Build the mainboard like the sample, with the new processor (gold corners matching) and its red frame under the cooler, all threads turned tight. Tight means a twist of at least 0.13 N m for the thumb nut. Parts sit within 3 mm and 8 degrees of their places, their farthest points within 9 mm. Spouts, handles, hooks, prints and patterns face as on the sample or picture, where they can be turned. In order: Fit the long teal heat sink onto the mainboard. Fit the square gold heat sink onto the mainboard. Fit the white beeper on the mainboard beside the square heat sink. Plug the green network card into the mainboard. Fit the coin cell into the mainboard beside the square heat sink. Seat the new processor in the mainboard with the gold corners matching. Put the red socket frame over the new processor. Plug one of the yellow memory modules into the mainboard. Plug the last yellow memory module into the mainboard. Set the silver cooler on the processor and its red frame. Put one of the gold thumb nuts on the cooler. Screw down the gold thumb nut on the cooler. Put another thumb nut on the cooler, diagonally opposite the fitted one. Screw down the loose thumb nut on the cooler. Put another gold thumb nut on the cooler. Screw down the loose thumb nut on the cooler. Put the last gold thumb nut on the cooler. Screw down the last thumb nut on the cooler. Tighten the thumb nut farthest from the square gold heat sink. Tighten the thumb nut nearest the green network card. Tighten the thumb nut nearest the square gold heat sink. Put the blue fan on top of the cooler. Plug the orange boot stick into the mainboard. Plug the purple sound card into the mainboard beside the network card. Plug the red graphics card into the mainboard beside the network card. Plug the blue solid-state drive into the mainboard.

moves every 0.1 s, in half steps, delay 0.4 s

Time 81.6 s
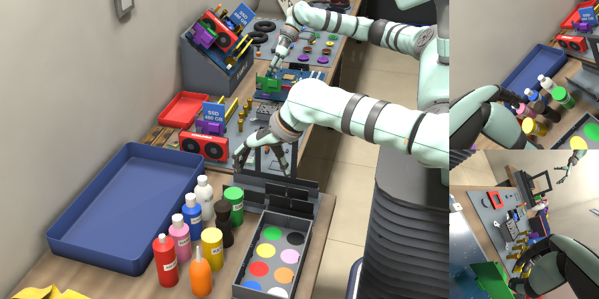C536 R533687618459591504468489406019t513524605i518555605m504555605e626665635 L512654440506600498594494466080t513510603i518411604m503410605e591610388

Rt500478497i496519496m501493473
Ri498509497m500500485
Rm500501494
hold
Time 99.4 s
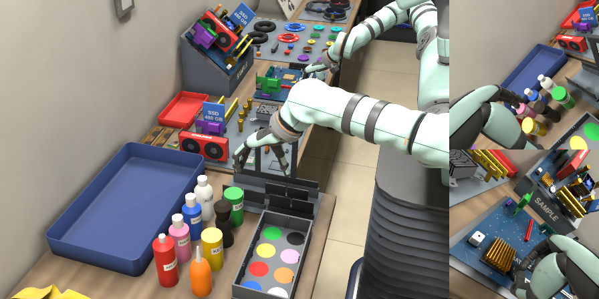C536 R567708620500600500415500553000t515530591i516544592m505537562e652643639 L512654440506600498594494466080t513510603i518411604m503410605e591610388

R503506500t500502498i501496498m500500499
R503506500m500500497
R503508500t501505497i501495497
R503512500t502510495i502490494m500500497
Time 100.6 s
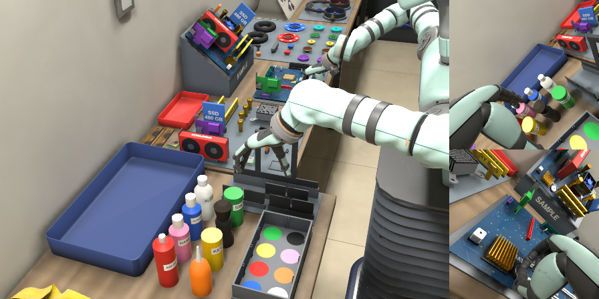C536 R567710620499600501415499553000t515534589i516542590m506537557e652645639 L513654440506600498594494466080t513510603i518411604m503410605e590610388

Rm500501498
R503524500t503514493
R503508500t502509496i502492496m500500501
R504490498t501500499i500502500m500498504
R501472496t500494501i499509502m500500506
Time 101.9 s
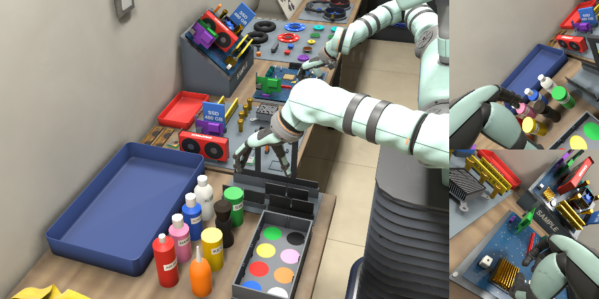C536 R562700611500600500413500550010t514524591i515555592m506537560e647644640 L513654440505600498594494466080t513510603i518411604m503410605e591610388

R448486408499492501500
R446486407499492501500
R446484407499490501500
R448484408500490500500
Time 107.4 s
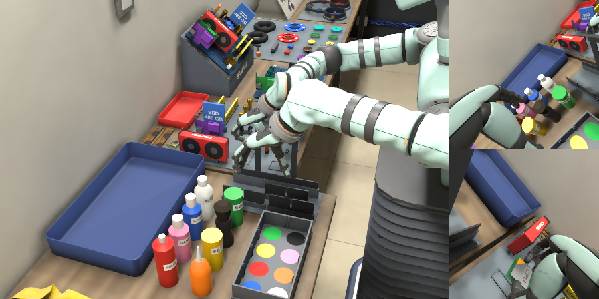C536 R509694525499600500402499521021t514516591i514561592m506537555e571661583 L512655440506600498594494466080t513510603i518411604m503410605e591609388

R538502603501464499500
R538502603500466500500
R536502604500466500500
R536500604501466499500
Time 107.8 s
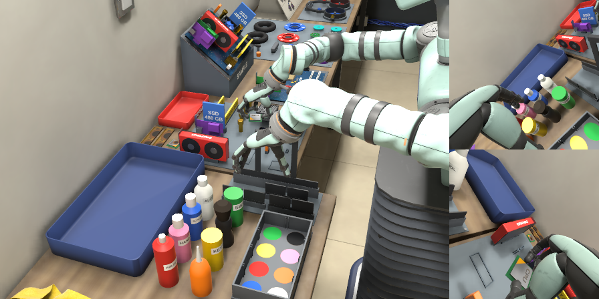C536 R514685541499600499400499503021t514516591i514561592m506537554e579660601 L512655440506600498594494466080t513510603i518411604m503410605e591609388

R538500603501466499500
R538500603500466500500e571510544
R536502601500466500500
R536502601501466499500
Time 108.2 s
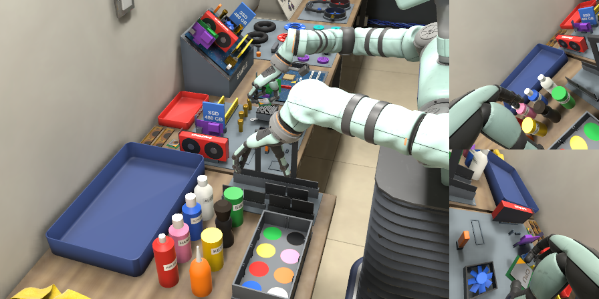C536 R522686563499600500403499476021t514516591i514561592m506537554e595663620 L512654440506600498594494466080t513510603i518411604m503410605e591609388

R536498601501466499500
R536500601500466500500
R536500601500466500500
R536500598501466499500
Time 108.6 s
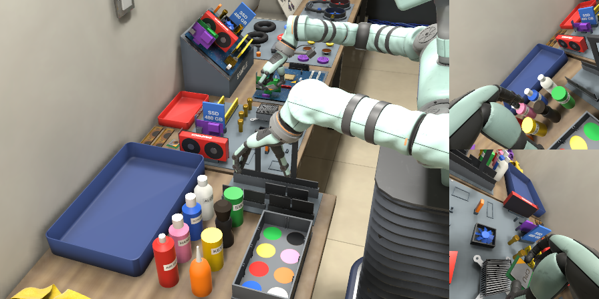C536 R530687586499600500412499452021t514516591i514561592m506537554e612665630 L512655440506600498594494466080t513510603i518411604m503410605e591610388

R537502600501466499500
R536500601501466499500
R536502598503466500500
R534508594503466500500
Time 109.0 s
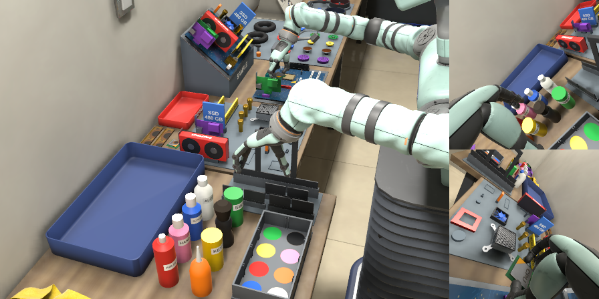C536 R537687608499600499428499431021t514516591i514561592m506537554e622663635 L512654440506600498594494466080t513510603i518411604m503410605e591610388

R532518590503468497500
R526540571503476497500t499509497m500501499
R519560548504482498500
R512568526
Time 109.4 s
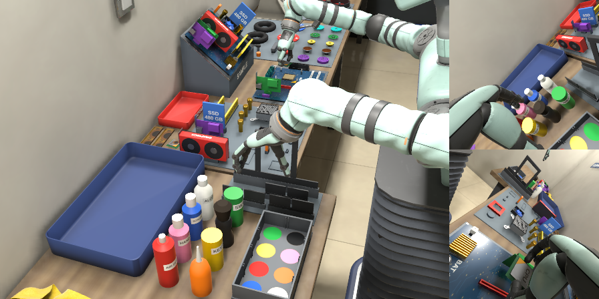C536 R545688630499600499448498415021t514516591i514561592m506537554e624660636 L512654440506600498594494466080t513510603i518411604m503410605e591610388

R506564508
R503548500501498499500
R501528499
R501512496
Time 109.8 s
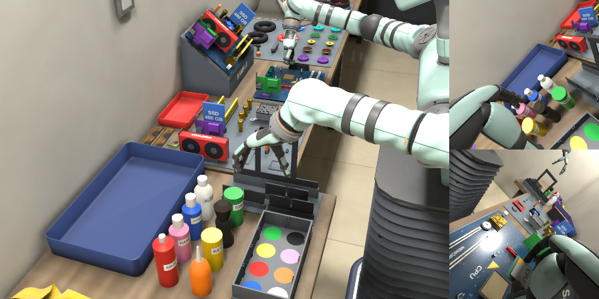C536 R550696646499600499465498406021t514516591i514561592m506538553e618661634 L512654440506600498594494466080t513510603i518411604m503410605e591610388

hold
hold
R503496500
hold
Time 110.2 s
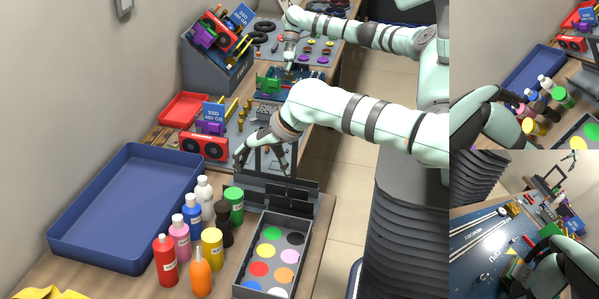C536 R551708648500600499466499406021t513516591i514561592m506538553e617665632 L512654440506600498594494466080t513510603i518411604m503410605e591610388

R501500499501502501500
R500504497501504501500
R500504497
R500504497
hold
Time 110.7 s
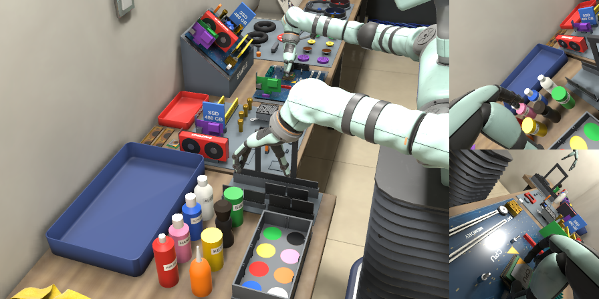C536 R551708648500600500466500406021t513516591i514561592m506538553e617666632 L512654440506600498594494466080t513510603i518411604m503410605e591610388

hold
hold
hold
R501498496
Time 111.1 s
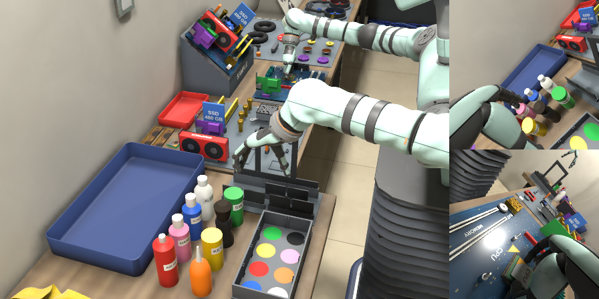C536 R550710647500600500465500406021t513516591i514561592m506538553e617667632 L512654440506600498594494466080t513510603i518411604m503410605e591610388

R502498494
hold
hold
hold
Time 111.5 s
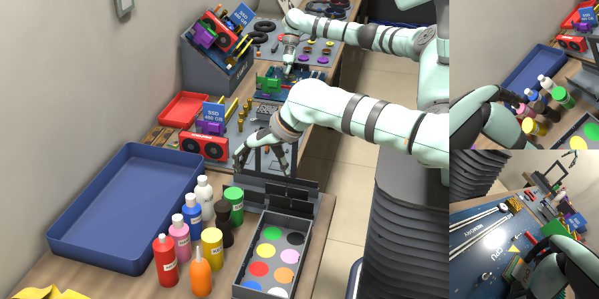C536 R550710647500600500465500406021t513516591i514561592m506538553e617667632 L512654440506600498594494466080t513510603i518411604m503410605e591610388

R503498500500502500500
R501498501
hold
Rt500506498i501493498
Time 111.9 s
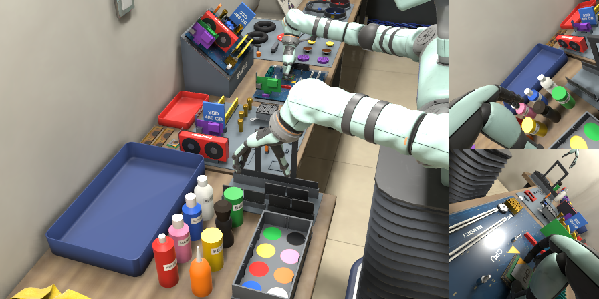C536 R550710647500600500465500406021t513516591i514561592m506538553e618667632 L512654440506600498594494466080t513510603i518411604m503410605e591610388

R503496500t500502499i500498499
Rt500499500i500501500
Rt500498500
Rt500497500i500502500
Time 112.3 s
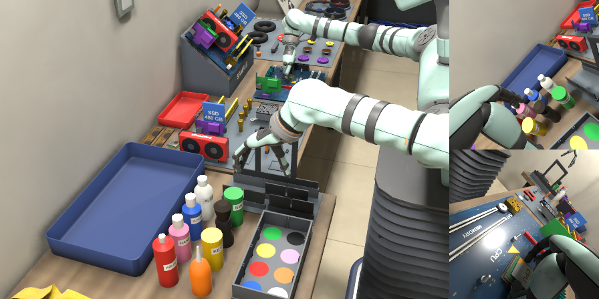C536 R550710647500600500464500407021t513516591i514561592m506538553e618667632 L512654440506600498594494466080t513510603i518411604m503410605e591610388

Rt500497500i500503500
Ri500504500m500499503
Ri499503500m500498506
Rm500498506
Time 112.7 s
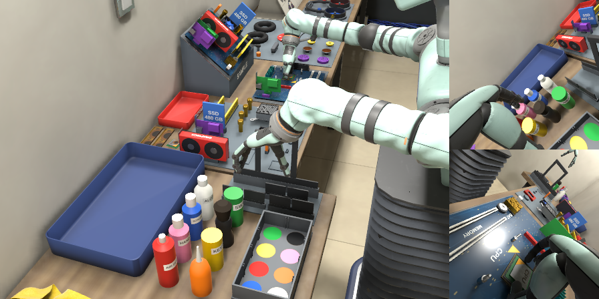C536 R550710647500600500464500407023t513515591i514562592m506538553e618667632 L512654440506600498594494466080t513510603i518411604m503410605e591610388

R501496499m500500506
R501494499
R501486499m500501503
R501480499
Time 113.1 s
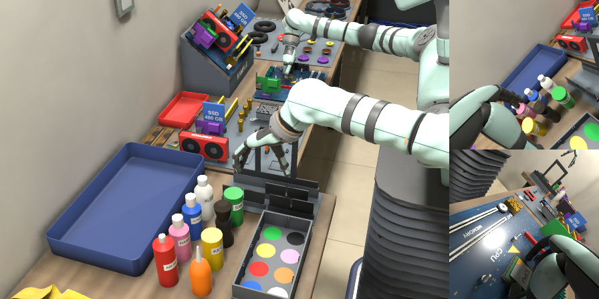C536 R550710647500600500464500407026t513513591i513566592m506536557e618667632 L512654440506600498594494466080t513510603i518411604m503410605e591610388

R503480500
R504482498
hold
R501494499
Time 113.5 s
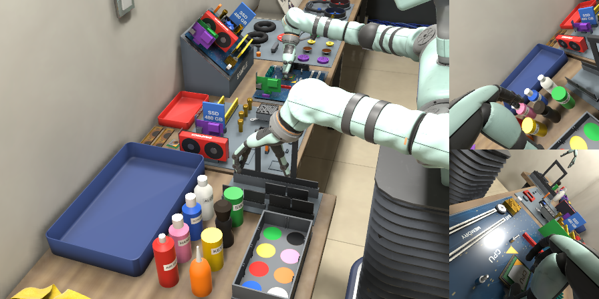C536 R550708647500600500464500407026t513512591i513566592m506537562e618667632 L512654440506600498594494466080t513510603i518411604m503410605e591610388

hold
hold
R503478497t500498500i500503500
R502456494500502500500t500493504i500508505
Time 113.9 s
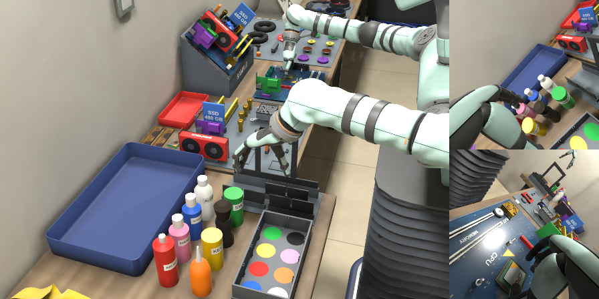C536 R550706647500600500464500407027t513512591i513566592m506537562e618665633 L512654440506600498594494466080t513510603i518411604m503410605e591610388

R502442480500510500500t500491507i500509507
R502438464500520500500
R501454448500530500500
R500474436499536501500
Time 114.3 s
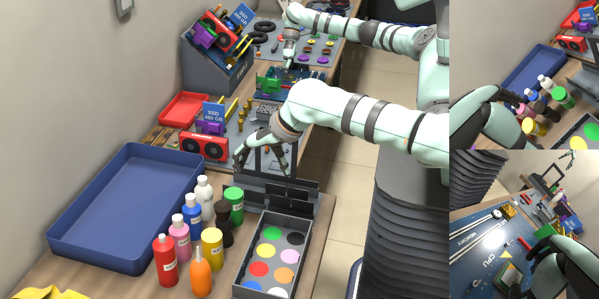C536 R550703647500600500464500407028t513512591i513567592m506537562e618664633 L512654440506600498594494466080t513510603i518411604m503410605e591610388

R501488432499536501500
R500494431497538500500e537512503
R500498431497538500500
R499498432499538501500
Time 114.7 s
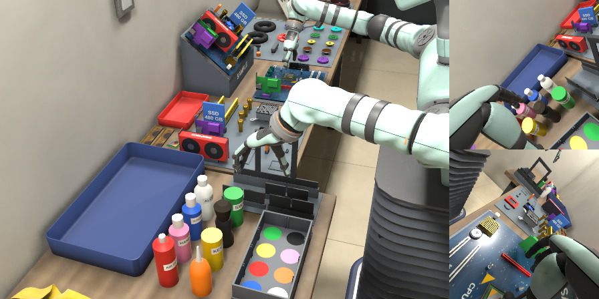C536 R550692638500600501448501415041t513503598i513575599m506537562e626661636 L512654440506600498594494466080t513510603i518411604m503410605e591610388

R499498432499538501500
R500498431499538501500
R500498431499538501500
R500498431497536500500
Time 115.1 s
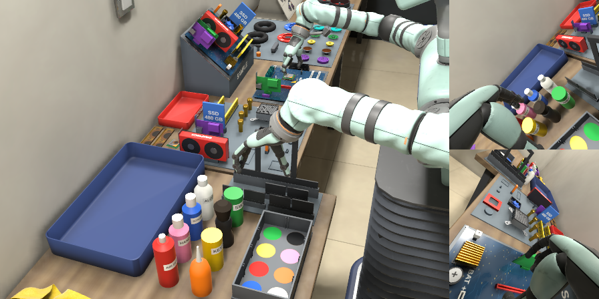C536 R550692623500600501426501433041t513503598i513575599m506537562e635662638 L512654440506600498594494466080t513510603i518411604m503410605e591609388

R500498433497536500500
R500496433499538501500
R501498432500538500500
R500498431499538499500
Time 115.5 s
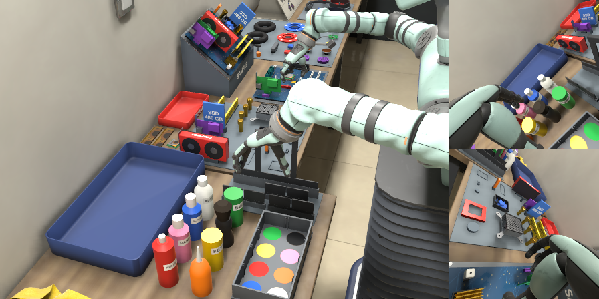C536 R549692608500600501410501457041t513503598i513575599m506537562e639660638 L512654440506600498594494466080t513510603i518411604m503410605e591610388

R499498432497538500500e441520485
R499498432499538501500
R499498432500538500500
R500500433500538500500
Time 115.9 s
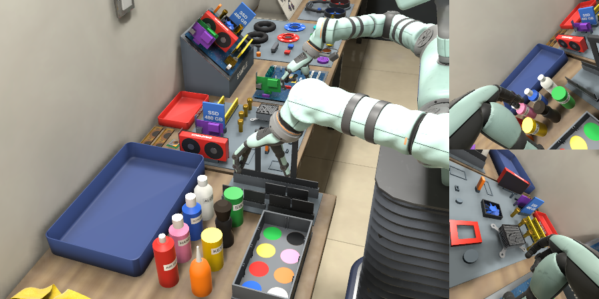C536 R549692593500600501401500484041t513503598i513575599m506537562e634659638 L512654440506600498594494466080t513510603i518411604m503410605e591610388

R502512438499536501500
R501526445499532501500
R500542460499522499500
R501550477499514499500
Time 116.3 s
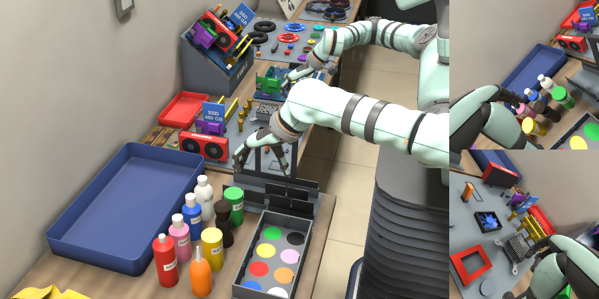C536 R548692578500600501401500513041t513503598i513575599m506537562e619662634 L512654440506600498594494466080t513510603i518411604m503410605e591610388

R502544491
R504530498
R503514500
hold
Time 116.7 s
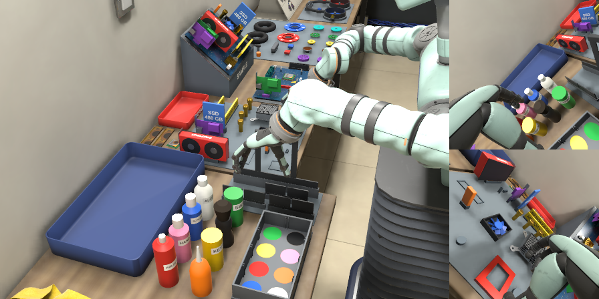C536 R548700568500600501405500532041t513503598i513575599m506537562e605665626 L512655440506600498594494466080t513510603i518411604m503410605e591609388

hold
hold
hold
hold
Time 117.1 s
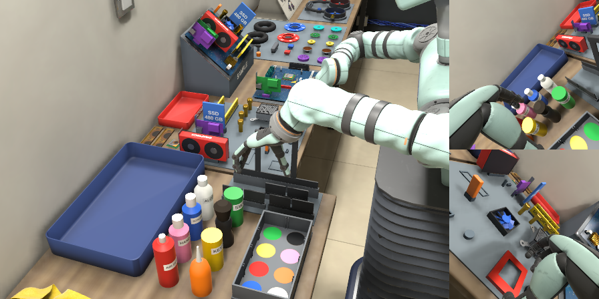C536 R548706567500600500406500534041t513503598i513575599m506537562e605670625 L512654440506600498594494466080t513510603i518411604m503410605e591609388

R503496503
hold
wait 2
R501510501
R500522503
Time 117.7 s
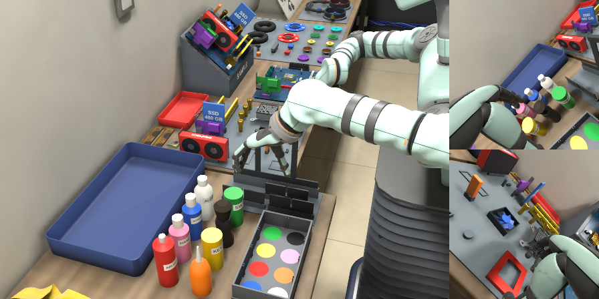C536 R548706567500600500406500534041t513503598i513575599m506537562e605670625 L512654440506600498594494466080t513510603i518411604m503410605e591609388

R499520504
R497514503
R496508502
R496504502t500502497i500498497
R499504501t500505494i500495494
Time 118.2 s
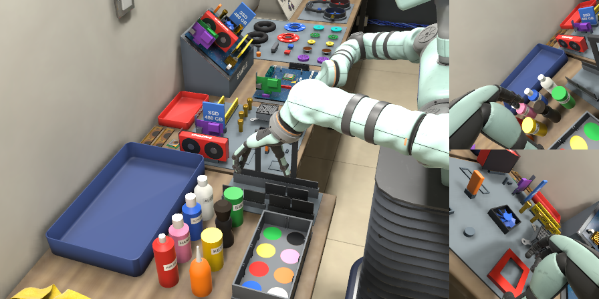C536 R548709567500600500406500534041t513503598i513575599m506537562e606672625 L512654440506600498594494466080t513510603i518411604m503410605e591609388

R503504500
R503502500t500504495i500496495
R503502500t500500502i500499501
R503502500t499503503i500495501m500499499
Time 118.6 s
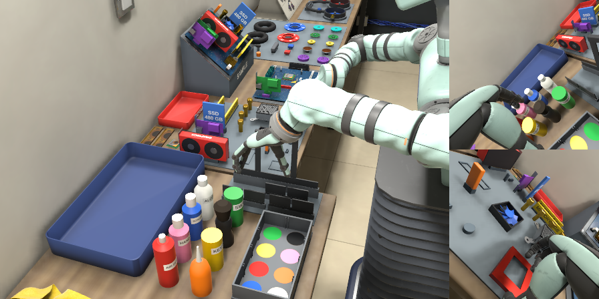C536 R546711568500600500406500534040t513504598i513575598m506537562e607674624 L512654440506600498594494466080t513510603i518411604m503410605e591609388

R501502501t500507503i501492501m500500497
R501504501t500508501i501491499
R501504501t500509500m500500497
R503494503i501492498m500500497
